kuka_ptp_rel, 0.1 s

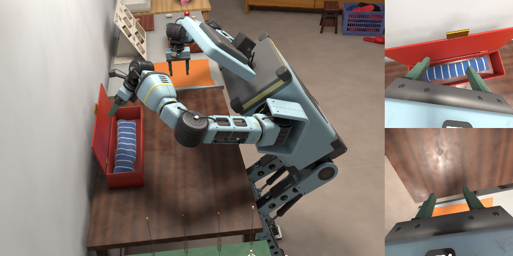R joints 138 70 -76 123 109 -109 -33, 399 -331 163, 0 0 -100, 100 -1 0, 66. L joints 141 20 -79 81 76 -85 37, 662 66 246, 56 -12 -82, -36 -93 -12, 88. Torso joints 283. Base. Camera 448 1494 1154, -4 -81 -59, -99 9 -5

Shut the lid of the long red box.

L: PTP_REL {A1 0.43, A2 -1.78, A3 -0.23, A4 -1.91, A5 -1.69, A6 -0.13, A7 3.53}
